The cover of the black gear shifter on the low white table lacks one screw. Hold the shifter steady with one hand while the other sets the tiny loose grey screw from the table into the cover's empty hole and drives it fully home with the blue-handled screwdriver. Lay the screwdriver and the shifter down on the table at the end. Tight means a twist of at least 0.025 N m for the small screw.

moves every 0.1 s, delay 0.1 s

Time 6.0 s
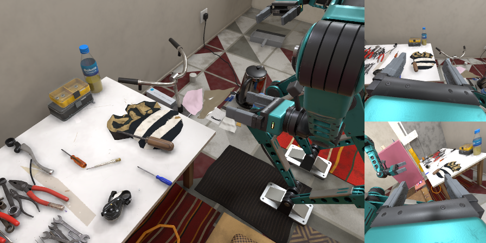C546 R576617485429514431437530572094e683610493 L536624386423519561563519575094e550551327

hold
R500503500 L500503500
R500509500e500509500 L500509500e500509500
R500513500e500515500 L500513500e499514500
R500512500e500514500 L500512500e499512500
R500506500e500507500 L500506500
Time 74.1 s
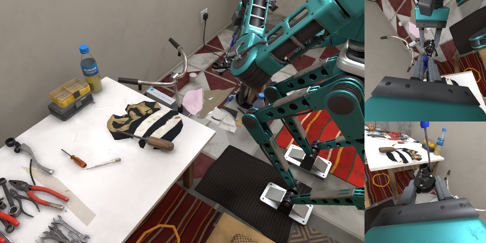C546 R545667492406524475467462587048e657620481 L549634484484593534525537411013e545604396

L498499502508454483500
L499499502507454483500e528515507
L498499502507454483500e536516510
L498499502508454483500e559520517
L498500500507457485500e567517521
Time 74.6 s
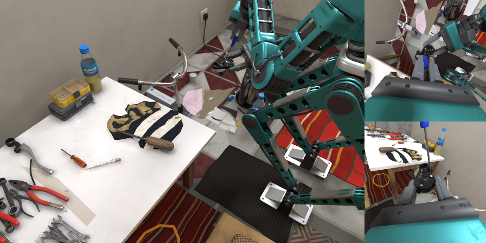C546 R545667492406524475467462587048e657620481 L548633486485593534596522481013e569616402

L499501498504473491500
L499500499501491497500
hold
hold
hold
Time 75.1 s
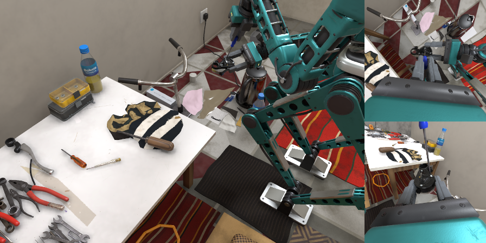C546 R545667492406524475467462587048e657620481 L548634485485593534598510515013e579618406

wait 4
L500501501500499500500
L499502502
hold
hold
L500500500
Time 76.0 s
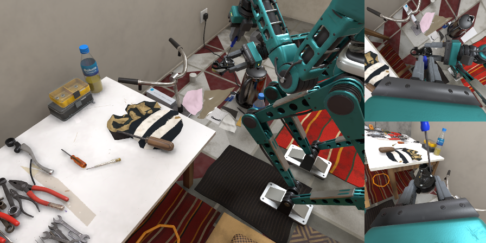C546 R545667492406524475467462587048e657620481 L548634486485593534598511515013e579618406

hold
hold
L500501500
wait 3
L499503501
L499506502
hold
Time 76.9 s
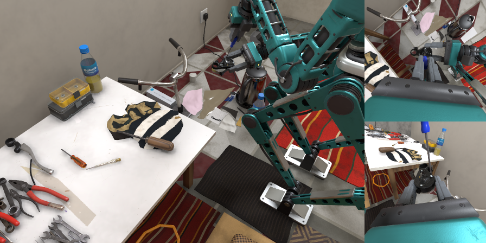C546 R545668492406524475467462587048e657620481 L548635486485593534598510515013e579618406

hold
hold
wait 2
L501503501497520508500e498500498
L502503501494540515500
L502503501493546517500
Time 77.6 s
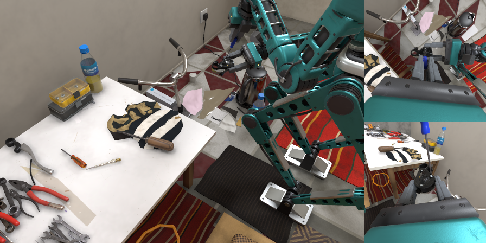C546 R545668492406525475467463587048e657620481 L548635486485593534599515503013e579618406

L502503500492547518500
L502503499492547518500
L501503499493547518500e465489488
L501504499493547518500
L500504498492547518500
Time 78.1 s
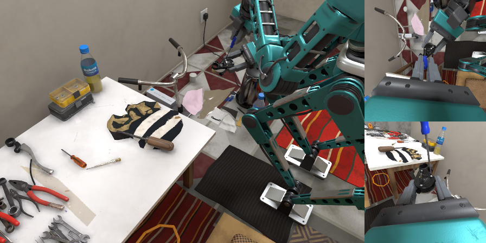C546 R545668492406524476468463587048e657621481 L549636486485593534548537420013e559613399

L500503498492547518500
L499503498492547518500
L499504498492548517500e470480494
L498504498492548517500
L498503498492547518500
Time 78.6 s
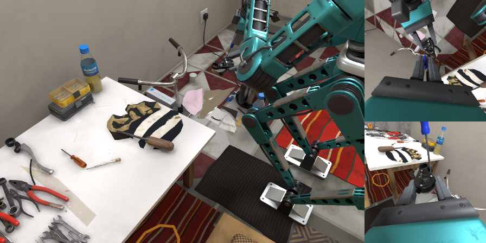C546 R545668492406525476468463587048e657620481 L549637484485593534456524414013e543603396

L498503498492547518500
L497503499492547517500
L496503499492547517500
L496503499492547518500
L497502500492547518500e482477503
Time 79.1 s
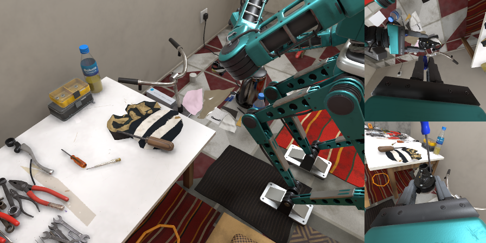C546 R545668492406525476468463587048e657620481 L548637483485593534402491481013e532592395

L497502501492547518500
L496502501492547518500
L496502501492547518500
L496502502492547518500
L497502502492547518500
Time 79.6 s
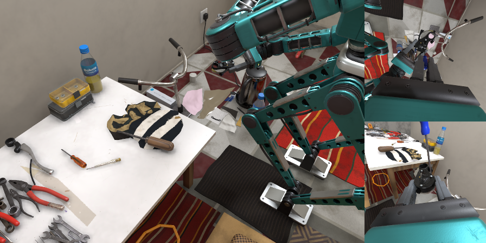C546 R545668492406525476468463587048e657620481 L547636484485593534425467557013e526582397

L497502502492547518500
L498501503492547518500e491477511
L499501503493547518500
L499502503493547519500
L500502503493547519500
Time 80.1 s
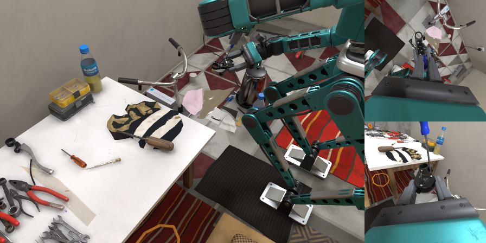C546 R545668492406524476468463587048e657621481 L546636485485593534519469593013e520568403

L500502504492547518500
L500502504492547518500
L501502503493547518500
L501502502493548518500e500477515
L502502502493548518500
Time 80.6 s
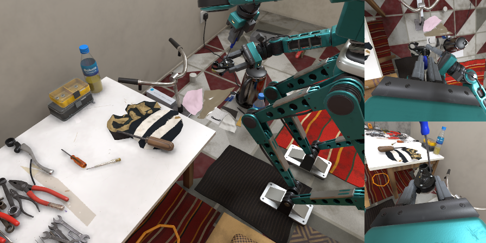C546 R545668492406525476468463587048e657621481 L547636486485593534586495551013e519559409

L502503501493547518500
L502503501493547518500
L502503500492547518500
L502503500492547518500e508472521
L501504499493548518500
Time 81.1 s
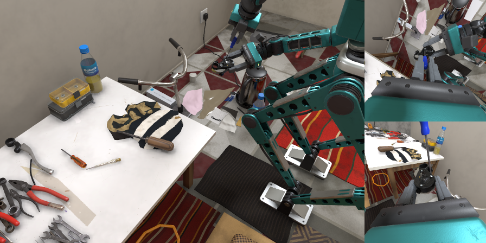C546 R545668492406525476468463587048e657620481 L549636486485593534585530456013e521542420

L502504500493548518500e520459532
L501504499493544517500e538445548
L499502499495527511500e532463536
hold
hold
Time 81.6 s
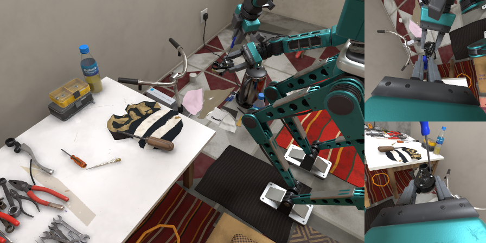C546 R545668492406524476468463587048e657620481 L550636486485593534529537412013e533525434

hold
L499499499
L499496498
L500496498
L500496499500497499500
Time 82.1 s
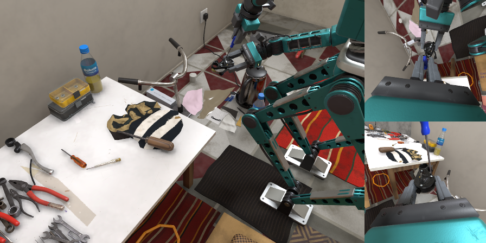C546 R545667492406524475467462587048e657620481 L550635485485593534528537411013e533523434

L500497501503480493500
L499498502507462486500
L498499502508453482500
L497499501508451482500
L498499501508452482500e480537472
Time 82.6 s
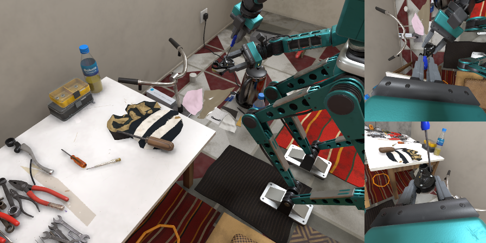C546 R545667492406524475467462587048e657620481 L549634486485593534578532447013e525531425

L497500501509452482500
L496500500508452483500
L497499500508452483500
L497500499508451482500
L497501498508452482500
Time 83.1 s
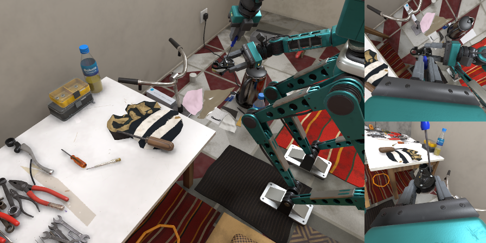C546 R545667492406524475467462587048e657621481 L548634486485593534596506528013e520545415

L498500498508452483500
L499500498508452483500
L499501498508451482500
L499501497508451482500
L500501497508452482500
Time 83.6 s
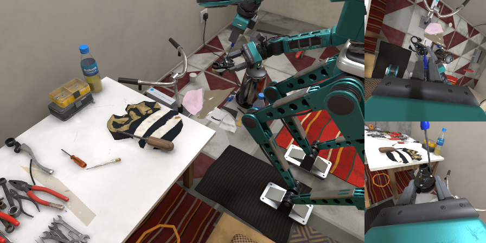C546 R545667492406524475467462587048e657621481 L546634484485593534522470593013e519561405

L501501498509452482500
L501502498508451482500
L502501498508451482500
L502501498508452483500e507519493
L503501498508452483500
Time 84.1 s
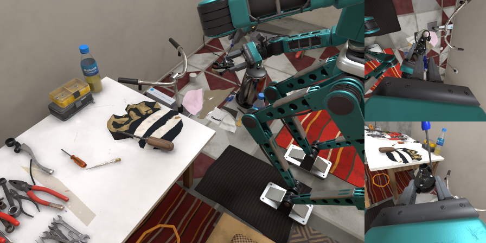C546 R545667492406524475467462587048e657621481 L547635483485593534438464570013e521572400

L503501499508452482500
L503501500508452482500
L503501501508452482500
L503500501508451482500e512521496
L503500501508451482500
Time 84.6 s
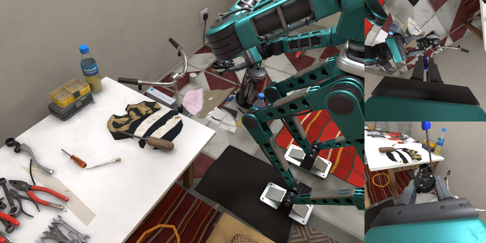C546 R545667492406524475467462587048e657620481 L549635483485593534403493476013e528586396

L503500501508451482500
L502500502508452483500
L501499503508452483500e517520500
L501499503508452482500
L501499503509452482500
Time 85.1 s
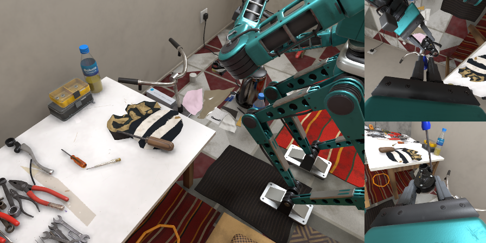C546 R545667492406524475467462587048e657620481 L549635484484593534456524414013e536596396

L500499503508451483500
L499499503508451483500e523518504
L499499502508452482500
L499499502508452482500
L498499502508452483500
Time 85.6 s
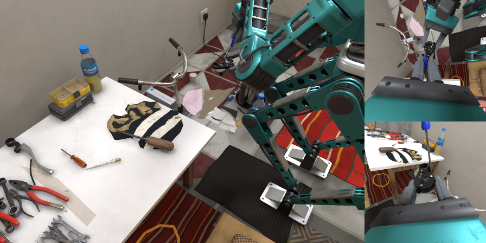C546 R545667492406524475467462587048e657620481 L549634485485593534559536428013e552609398

L497499502508452483500
L497499502508452483500e550519514
L498499501508455484500e566518521
L499500499504472490500e548509516
L499500498501490497500
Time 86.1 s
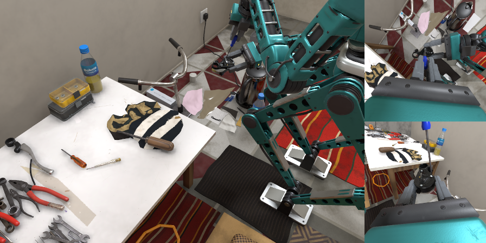C546 R545667492406524475467462587048e657620481 L548634486485593535599516500013e574617404

hold
hold
hold
L500500501
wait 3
L500501501
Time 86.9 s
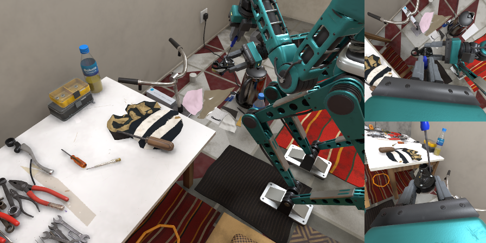C546 R545667492406524475467462587048e657620481 L548634486485593534599513509013e579618406

L500502502
hold
hold
hold
L500503501
L499506502
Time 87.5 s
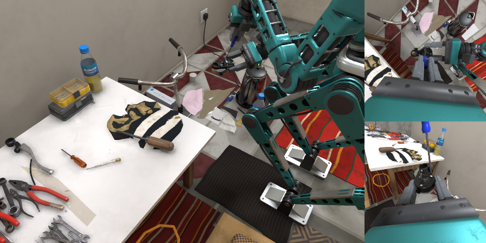C546 R545667492406524475467462587048e657620481 L548635486485593534599513509013e579617406

hold
L499503501
hold
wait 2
L500500499
L501497498
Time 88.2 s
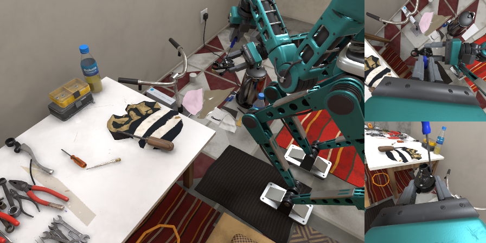C546 R545668492406525475468463587048e657620481 L548635487485593534599513509013e579617406

L501498498
L500499499
hold
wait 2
L499500501
hold
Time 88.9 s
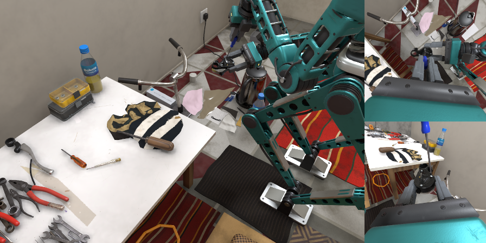C546 R545667492406524475467462587048e657620481 L548635486485593534599513509013e579618406

L500500500
hold
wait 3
L499500499
hold
L500500500
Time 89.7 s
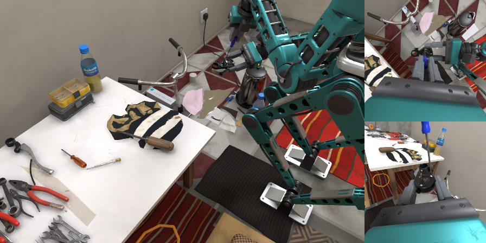C546 R545667492406524475467462587048e657620481 L547635486485593534599513509013e579618406

hold
hold
L501500501
L501500501499500500500
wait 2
L499503501
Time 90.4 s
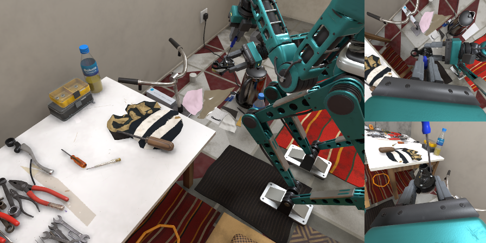C546 R545667492406524475467462587048e657620481 L548635486485593534599513509013e579617407

L499506502
hold
L499503501
hold
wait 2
L501503500497520508500e497501496
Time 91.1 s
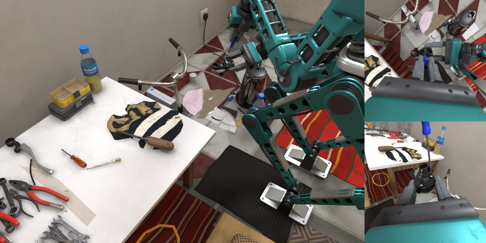C546 R545668492406525476468463587048e657620481 L548636487485593533599513509013e579617407

L502503500494541515500
L503504499493548518500
L502504499493549518500
L502504499492549518500e464490486
L501504498492549519500e463488488
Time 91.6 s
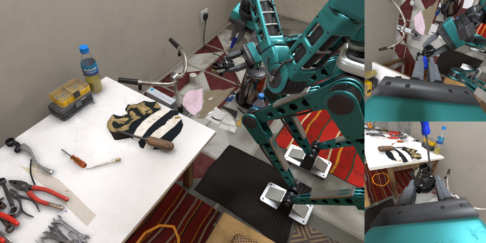C546 R545668492406525476468463587048e657620481 L549636487485593534571534438013e565615401

L501504497492549519500e466486489
L500504497492549518500e468485490
L499504497492549518500e469483492
L499504497492549518500e471482493
L498504497492548518500e473480495
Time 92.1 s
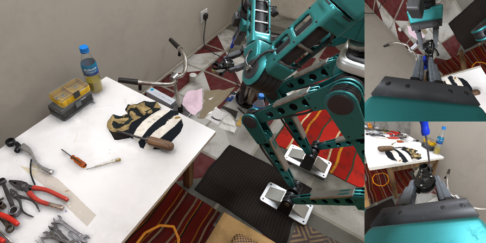C546 R545668492406525476468463587048e657620481 L550637485485593534480531407013e547606396

L497504498492548519500e474480496
L497504498492549519500e476479498
L497503498492549518500
L496503498492549518500
L496503499492549518500
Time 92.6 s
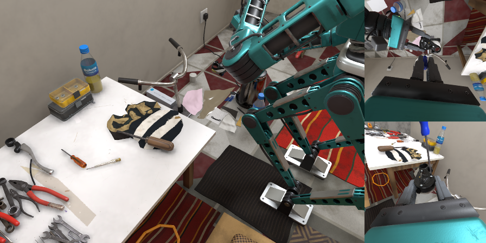C546 R545668492406525476468463587048e657620481 L549637484484593534412503452013e537597395

L496503500491549519500
L496503500491549519500
L495503501492548518500
L495502501492548518500e486477506
L496502502492549519500e487476509
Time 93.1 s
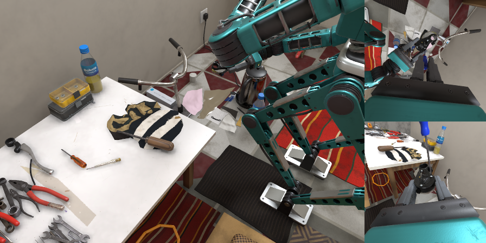C546 R545668492406525476468463587048e657620481 L547637484485593535414471542013e528585396

L497502503492549519500e489477510
L497502503492548519500
L498502503492548519500
L498502503492549519500
L498502504492549519500
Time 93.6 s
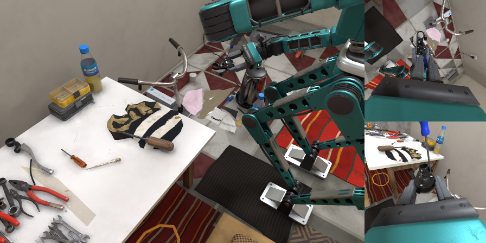C546 R545668492406525476468463587048e657620481 L546637485486593534504466594013e521570402

L499502504493548519500
L500502504493548519500
L501503503492549519500
L501503503492549519500e499477516
L502503502493549519500
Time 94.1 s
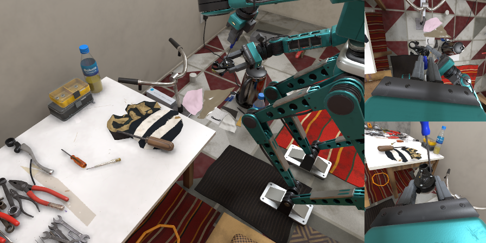C546 R545668492406525476468463587048e657620481 L547636487485593534585494552013e519558410

L502503501493549519500
L502504501492549519500
L502504500492549519500
L502504500492548518500e506475521
L502505499492549519500e511470525
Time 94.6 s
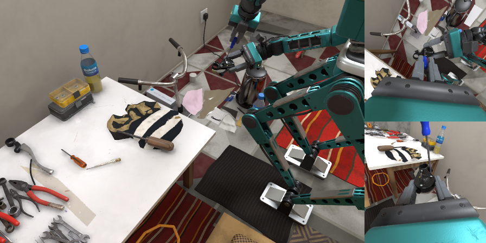C546 R545668492406525476468463587048e657620481 L549636487485593534593525472013e520548416

L502505499492548519500e515467528
L501505498493545517500e528456539
L499504499495529511500e527463533
L498503500498511505500e513487515
hold
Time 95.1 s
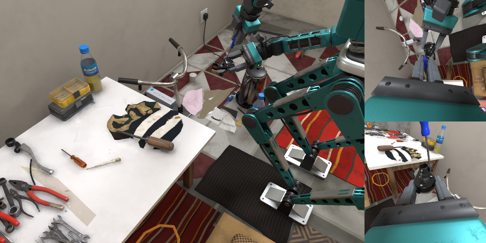C546 R545669492406525476468463587048e657621481 L550637486485593534534537414013e531527433

L498503500
hold
hold
hold
hold
L498501500
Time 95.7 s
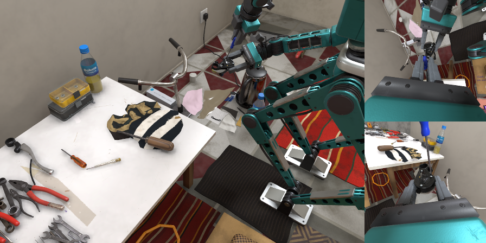C546 R545668492406525476468463587048e657620481 L550637486485593534533537413013e531527433

L499498499
L500494497
L500490495
L498486491500497500500
L494485485501494499500
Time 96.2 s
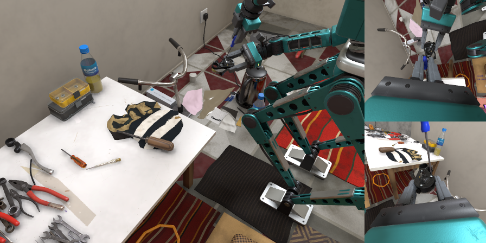C546 R545667492406524475467462587048e657620481 L550634485485593534533538414013e531524431

L487487477502489497500
L480491470502484496500
L472495464503479496500
L466498459504475495500e478509443
L463501455505474494500e481513436
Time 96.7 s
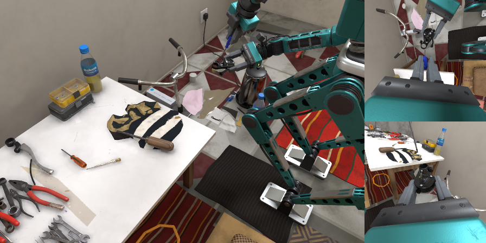C546 R545667492406524475467462587048e657621481 L539628469480592534560539429013e521522408

L463504455506474495500e486516432
L464505456506473495500e493522431
L463507455506473495500e501525430
L463508456507473495500e509529428
L463509456507474495500e517533430
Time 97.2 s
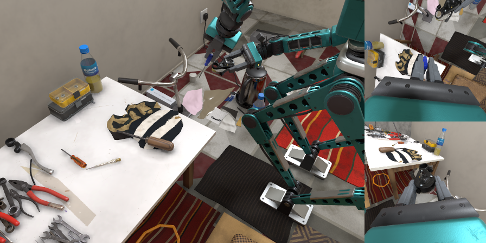C546 R545667492406524475467462587048e657621481 L519631444473591532589536473013e519534369

R501498498500498500500 L464511456507474495500e524536434
R501496495500495500500 L464513456508474496500e529530446
R503494492501492499500e503501509 L463515455508474496500e526519460
R504492488501489499500 L464515457509475496500e521511472
R505489485501485499500 L465517457509475496500e517507480
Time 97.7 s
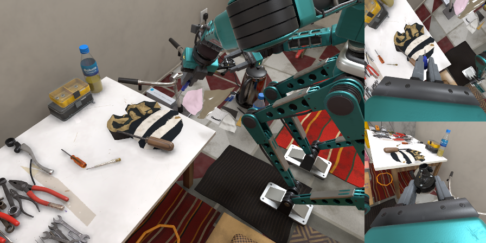C546 R546665489409525467459462583048e658620485 L499638419466589530593527525013e533547342

R506489483502483498500 L465519457509476496500
R506488483502482498500 L465519458509476496500
R507488482501482498500 L466520459509476496500
R507487483501482498500 L467522460509477496500
R507488483502482498500 L469523462509479497500
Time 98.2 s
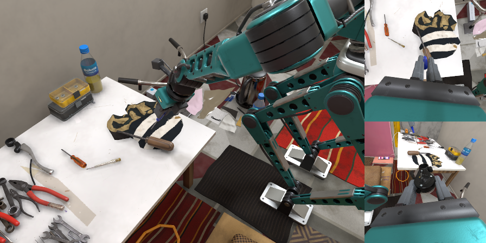C546 R549660480423529443436462566048e658619494 L481647398460587529575514564013e536550339

R507488484502482498500 L474522468508482498500
R508488484501482498500 L480522475506486498500
R507489486501484498500 L487521484504491499500
R506491488501487499500 L492519492502495500500
R504493492501490499500 L496516496
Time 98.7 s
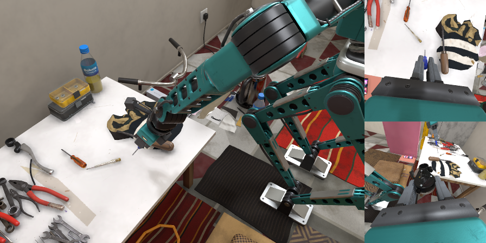C546 R553653472447534422416463540048e652617503 L469660382455585528553501585013e532554344

R503496495500494499500 L499513499
R502498497500497500500 L500509500500500500500
L501506500
L500503499
hold
